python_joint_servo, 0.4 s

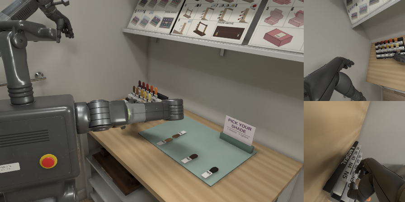R joints 60 78 -77 114 -6 -63 24, 518 -511 69, 35 -87 -36, 93 37 0, 16, tips 18 25 107, 17 69 108, 7 44 74, -10 40 66, -21 38 59. L joints 136 -9 -69 39 89 -90 24, 512 -123 508, 7 -4 -100, -86 50 -8, 96, tips 15 12 123, 21 -106 124, 4 -106 125, -13 -107 122, -28 -104 102. Torso joints 222. Base. Camera -660 -179 650, 87 -30 -39, -31 -95 3
right.servo_j([1.054, 1.369, -1.344, 1.982, -0.098, -1.095, 0.421])
right.gripper.move(0.016)
right.move_thumb(0.018, 0.025, 0.107)
right.move_index(0.017, 0.069, 0.108)
right.move_middle(0.007, 0.044, 0.074)
right.move_ring(-0.010, 0.040, 0.066)
right.move_little(-0.021, 0.038, 0.059)
left.servo_j([2.374, -0.160, -1.212, 0.672, 1.545, -1.570, 0.427])
left.gripper.move(0.096)
left.move_thumb(0.015, 0.012, 0.123)
left.move_index(0.021, -0.106, 0.124)
left.move_middle(0.004, -0.106, 0.125)
left.move_ring(-0.013, -0.107, 0.122)
left.move_little(-0.028, -0.104, 0.102)
torso.move(0.222)
base.move(0.000, 0.000, 0.000)

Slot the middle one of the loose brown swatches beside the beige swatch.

right.servo_j([1.059, 1.688, -1.316, 2.175, 0.305, -0.851, 0.469])
right.move_index(0.017, 0.068, 0.108)
right.move_middle(0.007, 0.043, 0.073)
right.move_little(-0.021, 0.039, 0.059)
left.servo_j([2.373, -0.159, -1.212, 0.674, 1.545, -1.569, 0.428])
